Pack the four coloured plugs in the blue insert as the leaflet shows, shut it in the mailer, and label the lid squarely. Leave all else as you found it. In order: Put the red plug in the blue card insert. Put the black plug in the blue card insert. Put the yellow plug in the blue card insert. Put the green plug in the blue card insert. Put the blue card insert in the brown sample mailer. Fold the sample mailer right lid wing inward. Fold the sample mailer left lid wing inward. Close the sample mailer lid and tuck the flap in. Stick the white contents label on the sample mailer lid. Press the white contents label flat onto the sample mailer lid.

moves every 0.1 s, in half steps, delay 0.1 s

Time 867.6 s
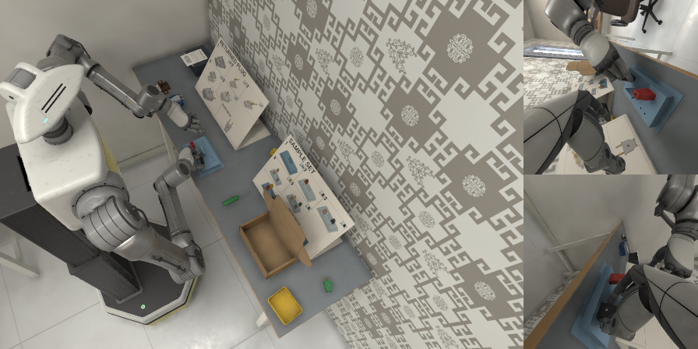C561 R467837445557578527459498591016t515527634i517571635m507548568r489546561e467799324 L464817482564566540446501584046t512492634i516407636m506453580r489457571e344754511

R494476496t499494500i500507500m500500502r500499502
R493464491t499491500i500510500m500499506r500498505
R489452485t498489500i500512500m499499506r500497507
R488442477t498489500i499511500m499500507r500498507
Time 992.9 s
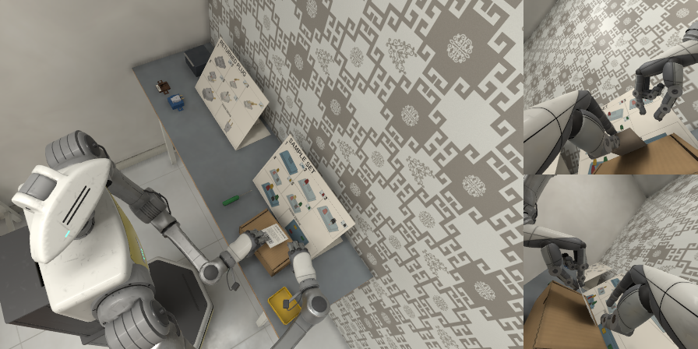C561 R557810341487574566485433573006t516534634i517566636m506547580r489544572e509781234 L535812352569556546464582456000t517461633i519449634m507452568r489453560e428801378

R495500512 L490522495493500510500t497489497
R492502522 L492520497495500508500t497489496
R489506535 L494518498495500508500t497489496
R487510545500502500500 L496516500495500508500t497489496
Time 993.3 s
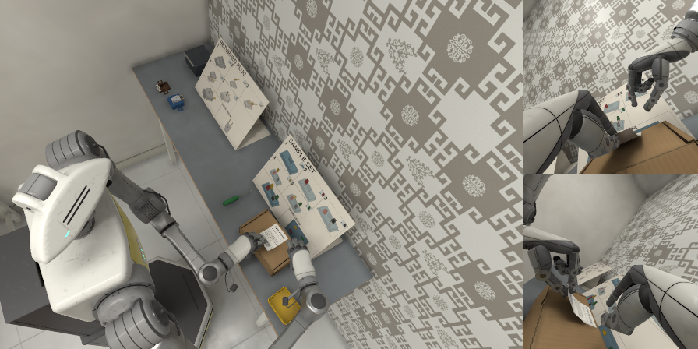C561 R556811344487574566485433573006t516535634i517566636m506547580r489544572e509781235 L533818351565562544459578453000t517460634i519449634m507452568r489453560e427801378

R483512547 L498514500496500506500t497489496e504498500
R481514545 L498512500t497489496e512496507
R481518537502500500500 L498508500498500502500t497489496e513496511
R480524531 L498506502t497489496e513496509
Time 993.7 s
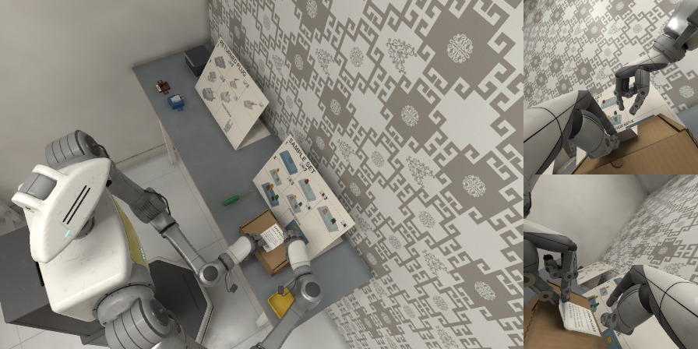C561 R553814354487574566486433573005t516535634i517566636m506547580r489544572e509784242 L533821351563565542456575451000t517460634i519449634m507452568r489453560e428801378

R480524523 Lt497489496e510496507
R483520519 Lt496489497
R489518511 L498500502t496489497
R494516506 Lt496489497
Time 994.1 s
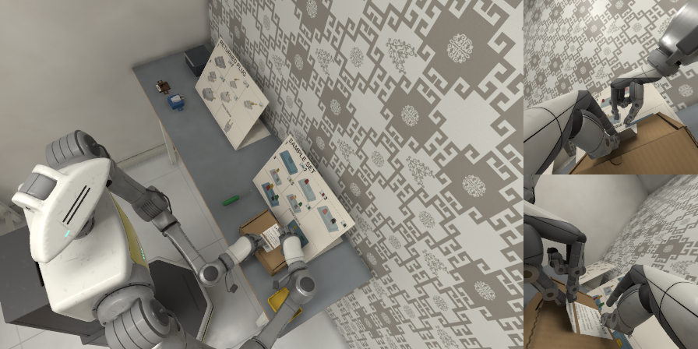C561 R550819358487574566486432572005t516535634i517566636m506547580r489544572e507787246 L533821351563565542456575450000t517460634i519449634m507452568r489453560e429801379

R498512502 Lt496489496
R498508500 L498500502t496489496
R498504500 Lt496489496
Lt496490496
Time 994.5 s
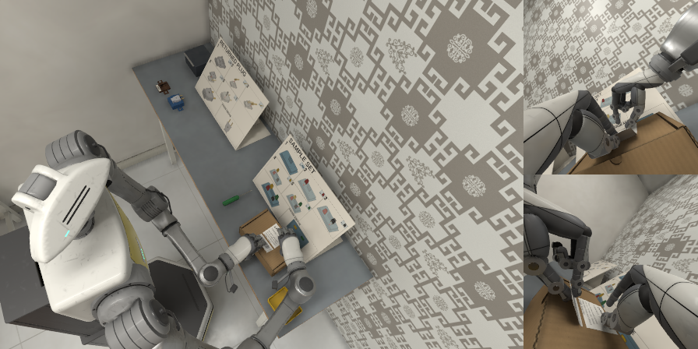C561 R550822359487574566486432572004t516537634i517566636m506547580r489544572e506788247 L533822351563566542456575450000t517460634i519449634m507452568r489453560e429801379

R498500502 Lt496489496
Rt500497501 Lt496489496
Rt500496501 Lt496489497
R498504502 Lt496489497
R498508502t499495501 Lt496489496
R498510502t499494501 Lt496489496
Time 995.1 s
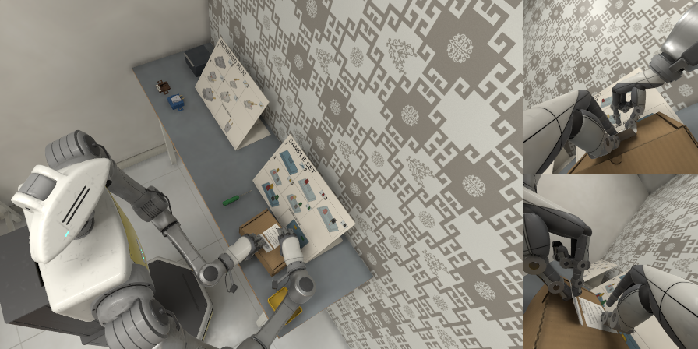C561 R550822358487574566486432572002t517538634i517566636m506547580r489544572e506788248 L533822351563565542456575450000t517460634i519449634m507452568r489453560e429801379

R496512504t499492502 Lt496489496
Rt498490502 Lt496489496
R496510504t498488503 Lt496489496
R496512504t498486503 Lt496489496
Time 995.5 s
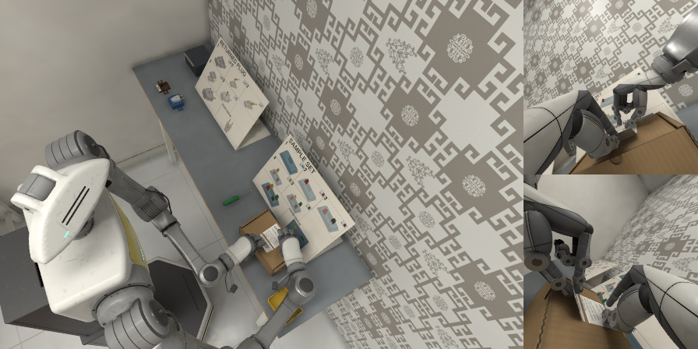C561 R550823358487574566486432572000t517542632i517566636m506547580r489544572e506788248 L533822351563565542456575450000t517460634i519449634m507452568r489453560e429801379

R496512504t497484503 Lt496489496
R496514506t497482504 Lt496489496
Rt497480504 Lt496489496
Rt496478505 Lt496489496
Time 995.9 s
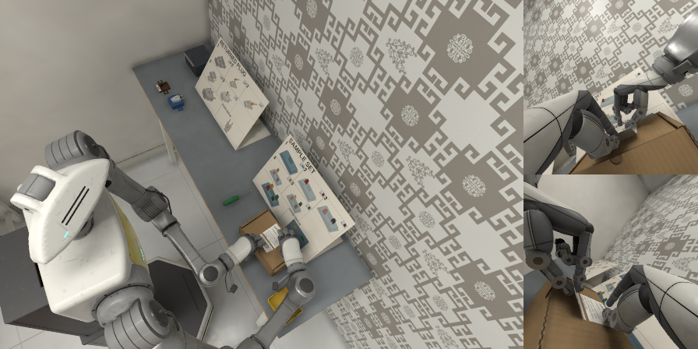C561 R550824358487574566486432572000t518543632i517566636m506547580r489544572e506788248 L533822351563565542456575450000t517461634i519449634m507452568r489453560e429801379

Rt496477505 Lt496489496
Rt496475505 Lt496489497
Rt495474505 Lt496489497
Rt495472505 Lt497491497i501506497
R496516506t495471504 Lt499497499i501502499
Rt495470504 Lt500501500i500501500
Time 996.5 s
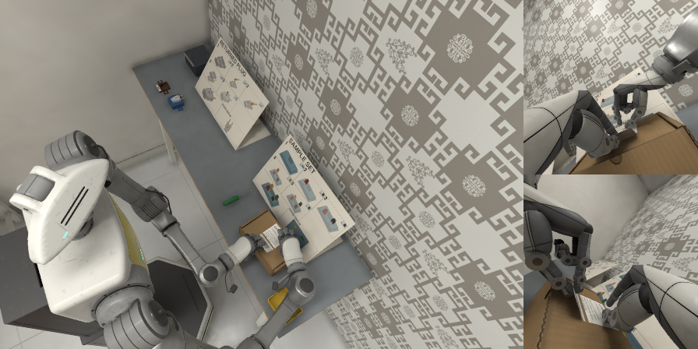C561 R550823358487574567486432572000t517542633i517566636m506547580r489544572e506788248 L533822351563565542456575450000t517460634i519448635m507452568r489453560e429801379

Rt495468504 Li500501500
R494516506t494467504 L500496502t500502500i499500500
R494514504t494465503 L500494504i500499500
Rt494465503 L502492504t500503500i500497501
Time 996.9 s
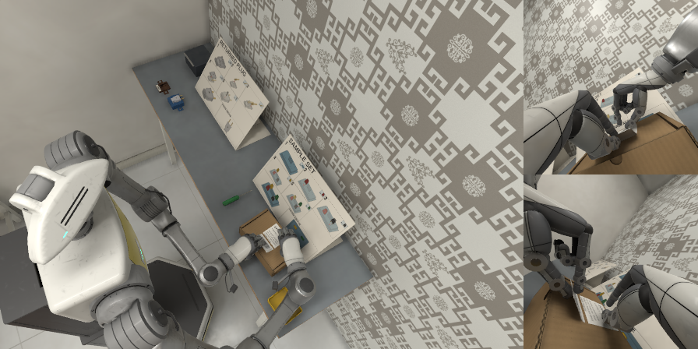C561 R550823358487573567486432572000t517541633i517566636m506547580r489544572e506788248 L533821351563565542456575450000t516463634i519448635m507452568r489453560e429801379

R496518504t494464502 Lt499506499i499490501m500501503r500501503
Rt494464502 L500494502t498511500i497480502m500501506r500501505
R496516502t494463502 Lt498511500i498486500m500500506r500501506
R496516502 L498496502t499508500i499492500m500502505r500501506
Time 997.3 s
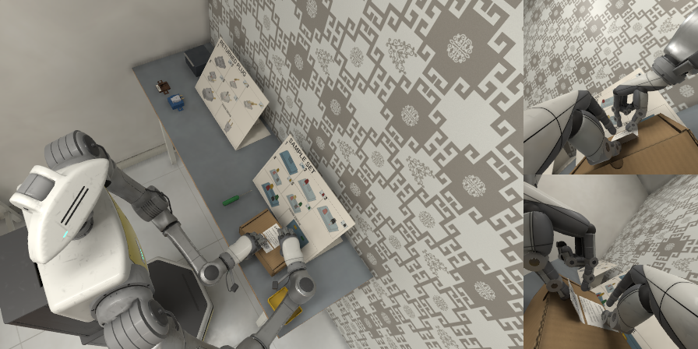C561 R550823359487573567486432572001t517539633i517566636m506547580r489544572e506788248 L533820351563565542456575450011t515471634i517436636m507453573r489454564e430800380

Li500499500m500502504r500501505
Lm500501504r500502504
Lr500501503
Rt494464502 Lm500499502
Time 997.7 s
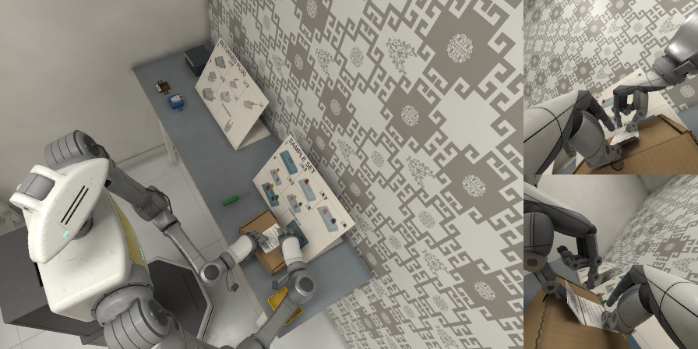C561 R550823359487573567486432572002t517538633i517566636m506547580r489544572e506788248 L534820351563565542456575450015t514475634i517432636m507454578r489456570e430800380

R498516502 Lt500502500m500499502
hold
Rt494464502 Lt500501501
Rt494464502 Lt500500501
hold
R498516500
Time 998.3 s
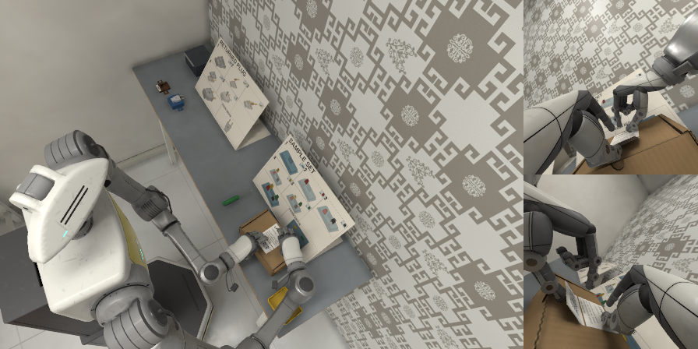C561 R550822359487573567486432572003t516537633i517566636m506547580r489544572e506788248 L533820351563565542456575450016t514475634i517432636m507453580r489456571e430800380

L498500500t500499500
L496500500
L494498498
L490496495
L487496491
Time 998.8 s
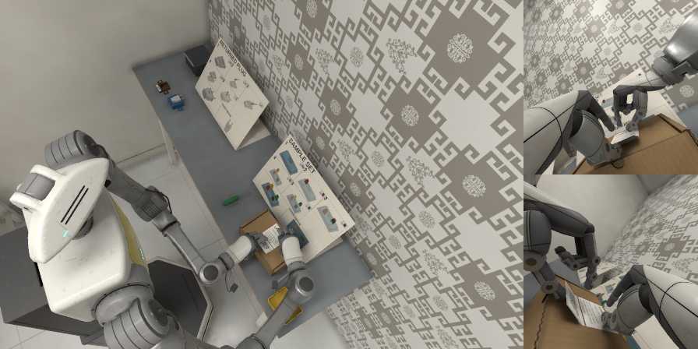C561 R550822359487573567486432572003t516537633i517566636m506547580r489544572e506788248 L533820351563565542456575450014t515473634i517432636m507453580r489456571e429801380

L481494489
L477492484t500501500
Rt494465502 L473490482
L475490482
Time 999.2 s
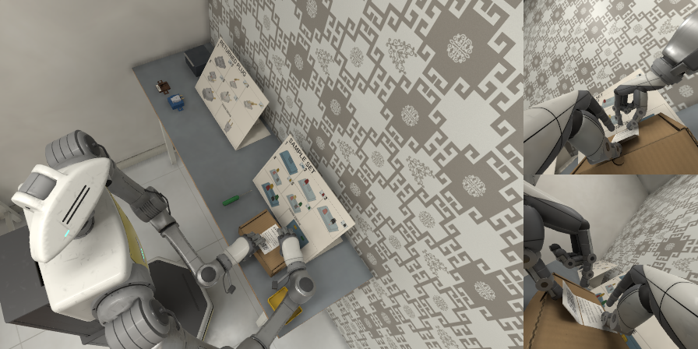C561 R550822358486573566487432572003t516537633i517566636m506547580r489544572e506788248 L531820349563565543456575450013t515472635i517432636m507453580r489456571e428801379

R500514502 L479492484t500501499
R500514502 Lt500499500
Lt500498500
hold
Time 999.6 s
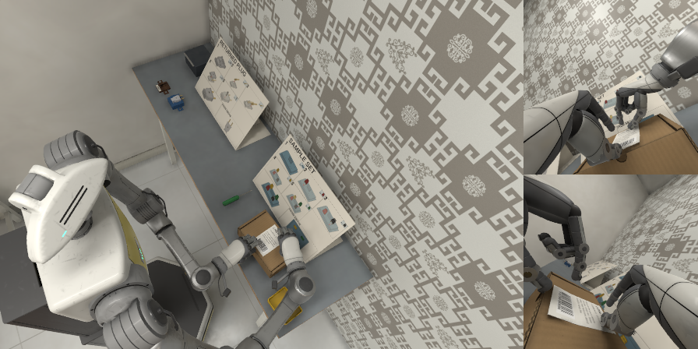C561 R550822359487573567486432572005t516536633i517566636m506547580r489544572e506788248 L527819347563565542456575450014t515473634i517432636m507453580r489456571e426802378

Rt495468503 Lt501497500
hold
Lt501497500
Lt501497500
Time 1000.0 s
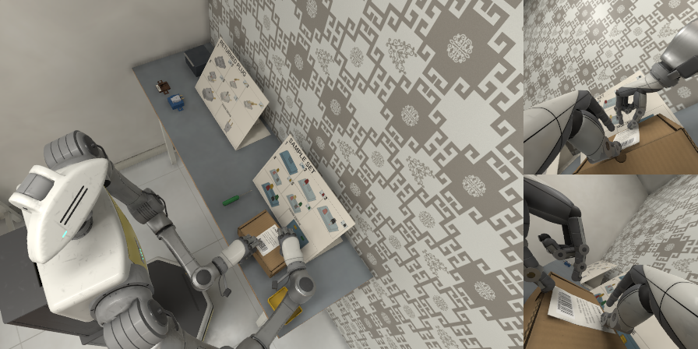C561 R550822359487573567486432572004t516537634i517566636m506547580r489544572e506788248 L527819347563565542456575450010t515469634i517432636m507453580r489456571e426802378

L502500502
Rt495468501
hold
hold
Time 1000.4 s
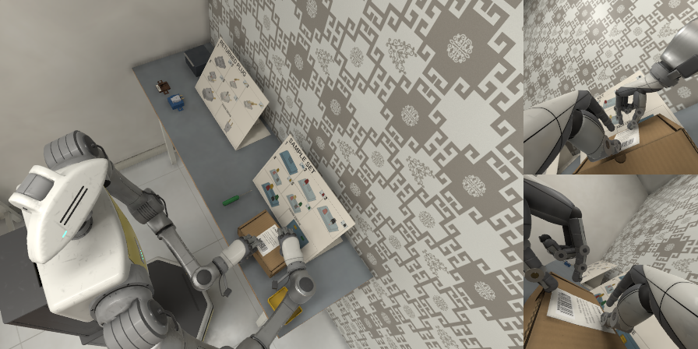C561 R550822359487573567486432572004t516537634i517566636m506547580r489544572e506788248 L528820347563565542456575450008t516467634i517432636m507453580r489456571e426802378

Rt495469502
L498500500
Rt495470502 L496500500
L496498500
L494498498
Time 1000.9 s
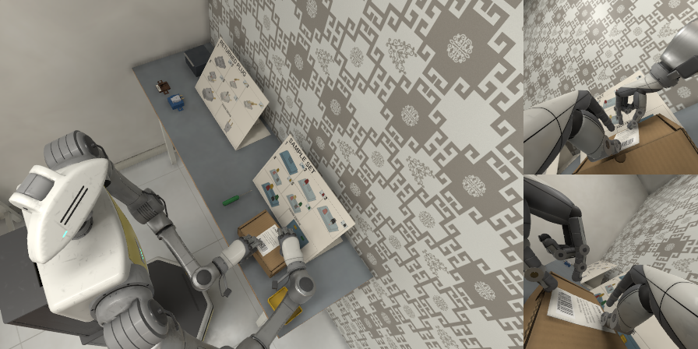C561 R550822359487573567486432572004t516537634i517566636m506547580r489544572e506788248 L528820347563565542456575450008t516467634i517432636m507453580r489456571e426802378

L492498495
Rt495470502 L488500493
L488500495
L490500495
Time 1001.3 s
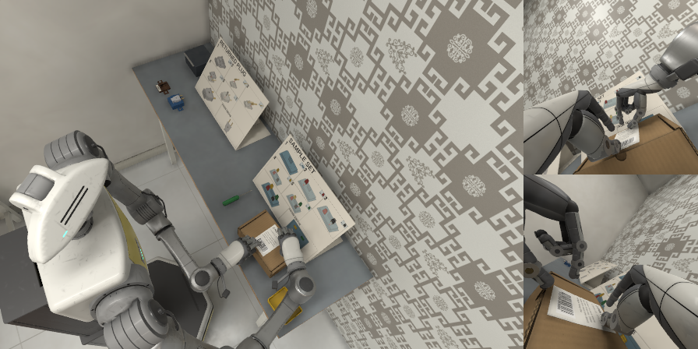C561 R550822359487573567486432572004t516537633i517566636m506547580r489544572e506788248 L526819346563565542456575450008t516467634i517432636m507453580r489456571e425802377

R498516500 L492500497
hold
hold
Rt495470503
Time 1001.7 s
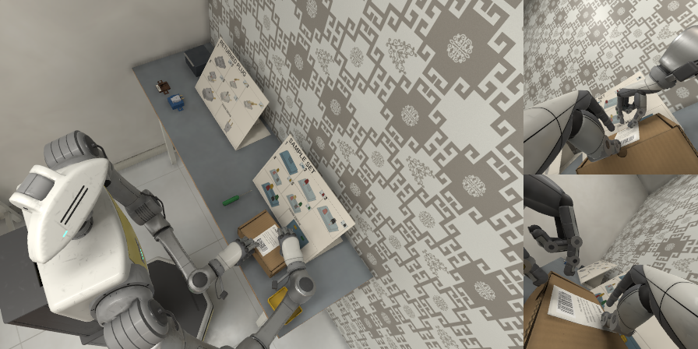C561 R550822359487573567486432572004t516537633i517566636m506547580r489544572e506788248 L525819345563565542456575450008t516467634i517432636m507453580r489456571e424802376

hold
L502498502500504502500
L506496504504510504500
L511492509505518508500
L519486513509526513500e512492557
L527486516509528515500
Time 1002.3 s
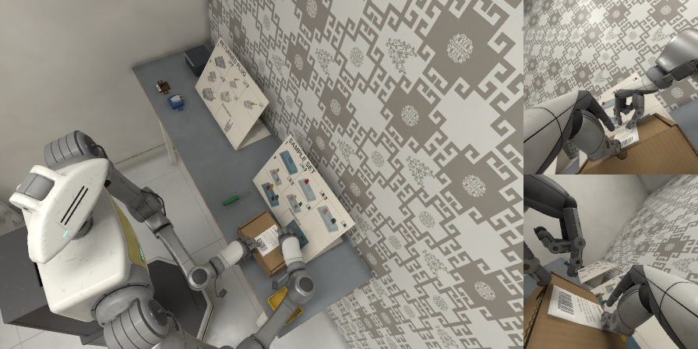C561 R550822359487573567486432572003t516537633i517566636m506547580r489544572e506788248 L526819345563567539450574455008t516467634i517432636m507453580r489456571e424802380

L534490523505520514500
Rt495470504 L538496529499510512500
L540500531497504508500
Rt495471503 L538506529498502506500
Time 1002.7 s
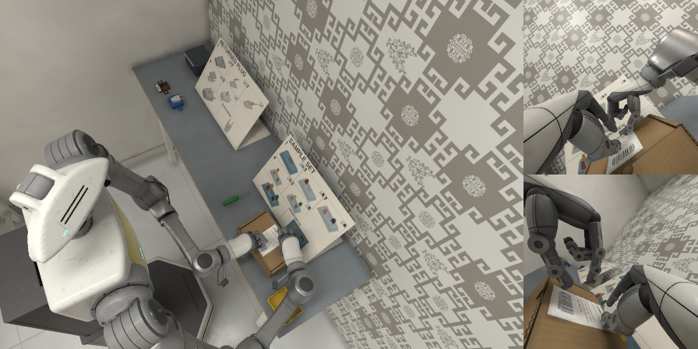C561 R550822359487573567486432572003t516537633i517566636m506547580r489544572e506788248 L533817350561572533437570466008t516467634i517432636m507453580r489456571e428800390

Rt495470502 L532510524498500504500e521490512
Rt495469502 L525514520498500502500
L517516513
L509516511
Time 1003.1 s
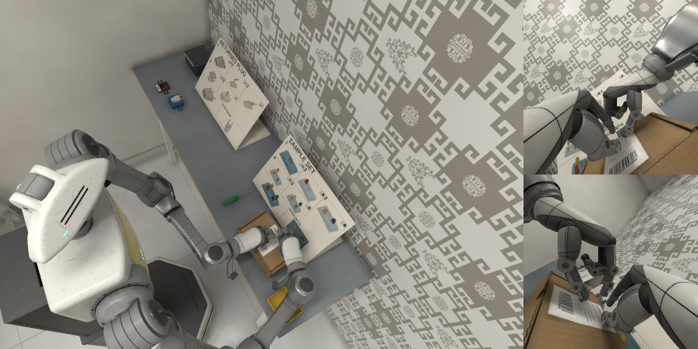C561 R550822358487573567486432572002t517538634i517566636m506547580r489544572e506788248 L540819354559574531434567465008t516467634i517432636m507453580r489456571e432798393

Rt495468502 L504514506
L500512502
L496510498
L492508495t499504501
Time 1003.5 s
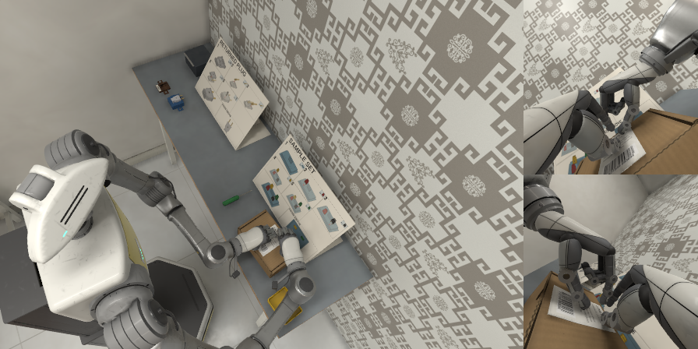C561 R550822358487573567486432572003t516537634i517566636m506547580r489544572e506788248 L541822356559574531434567465005t516463634i517432636m507453580r489456571e432798393

L489506491
Rt495468502 L483504489t499508502
R498516502 L479504486t498510502
L479504486t498511502
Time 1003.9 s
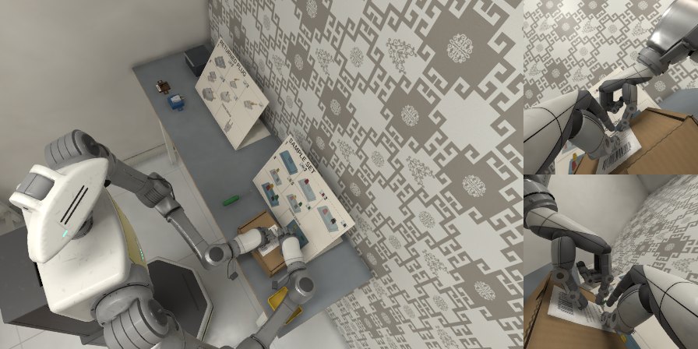C561 R550822359487573567486432572003t516537634i517566636m506547580r489544572e506788248 L539823354559574531434567465001t517460633i517432636m507453580r489456571e431798392

L479502486t498512503
L479502488t498513503
L483504489t498514503
L485506491t497515503
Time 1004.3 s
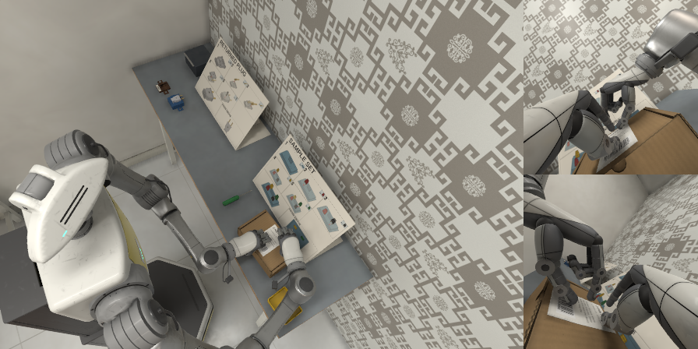C561 R550822359487573567486432572004t516537633i517566636m506547580r489544572e506788248 L535823351560574531435567465003t517461633i517432636m507453580r489456571e428800390

Lt497516503
L494506498t497517503
L496506500t497517503
L496506500t497518502e504498504
